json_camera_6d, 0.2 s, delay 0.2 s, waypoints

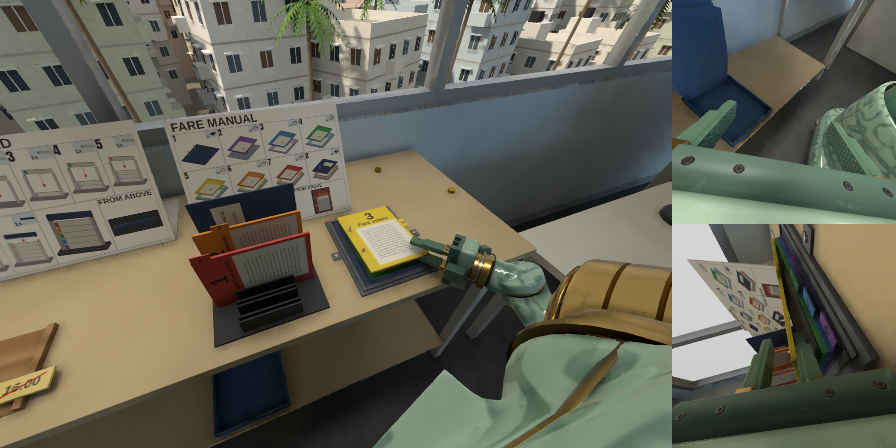R 183 54 595, -82 -30 48, 9 77 63, 26. L -355 514 456, 55 -12 83, 78 42 -46, 110. Base. Head -37 43. Camera 1302, 0 -73 -69
{"right": {"position": [0.183, 0.054, 0.595], "rotation": [0.563, -0.558, 0.610, 0.088, 0.774, 0.627], "gripper": 0.026}, "left": {"position": [-0.355, 0.514, 0.456], "rotation": [0.289, -0.901, -0.322, 0.784, 0.416, -0.461], "gripper": 0.110}, "base": [0.000, 0.000, 0.000], "head": [-0.651, 0.758]}

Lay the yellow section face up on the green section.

{"right": {"position": [0.197, 0.057, 0.592], "rotation": [0.561, -0.562, 0.608, 0.084, 0.769, 0.633], "gripper": 0.035}, "left": {"position": [-0.355, 0.514, 0.456], "rotation": [0.289, -0.901, -0.322, 0.784, 0.416, -0.461], "gripper": 0.110}, "base": [0.000, 0.000, 0.000], "head": [-0.651, 0.758]}
